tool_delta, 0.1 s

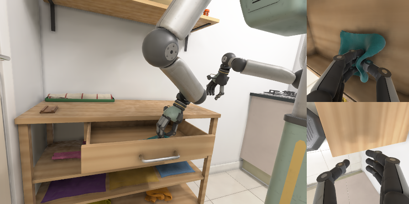R 400 107 976, -10 94 32, -32 -33 89, 40, tips 0 -30 145, 23 28 146, 0 28 146, -23 28 146. L 61 276 647, -44 88 -16, 83 47 31, 0, tips 0 12 144, 23 5 144, 0 -6 148, -23 3 144. Base. Camera 1014, 2 19 98, 100 -8 0

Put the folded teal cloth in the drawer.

R500500500500500500501t500500500i500500500m500501500r500500500 L500527502505500500501t500490495i500502499m500511495r500501500 B500500500
